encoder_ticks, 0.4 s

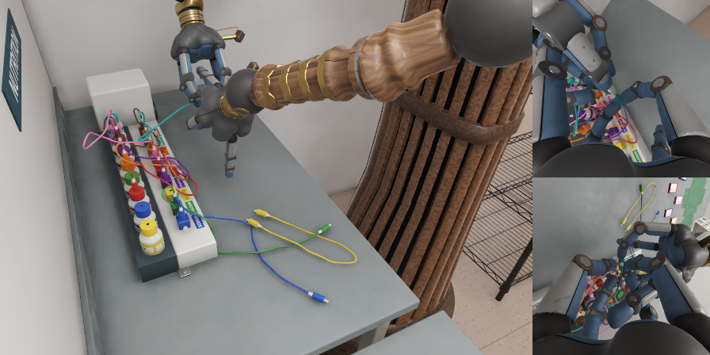R joints 84 56 -119 108 81 -51 -12, 527 -203 1087, 12 63 -77, 80 39 45, 28, tips 0 -24 179, 24 0 179, 0 24 179, -24 0 179. L joints 28 58 -120 86 -78 21 -148, 530 -174 1039, -7 -76 -64, -100 10 0, 7, tips 0 12 161, 129 0 171, 0 -14 161, -129 0 171. Torso joints 709. Base. Camera 861 629 1562, -40 -67 -63, -86 51 1
3006,2685,697,3273,2975,1467,1914,28,0,-24,179,24,0,179,0,24,179,-24,0,179,2363,2708,687,3027,1162,2286,364,7,0,12,161,129,0,171,0,-14,161,-129,0,171,709,0,0,2048

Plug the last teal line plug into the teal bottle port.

2981,2677,699,3257,2964,1464,1921,28,0,-23,179,24,0,179,0,24,179,-24,0,179,2363,2707,688,3026,1163,2287,363,0,1,-3,148,129,0,171,-2,11,140,-129,0,171,709,0,0,2048
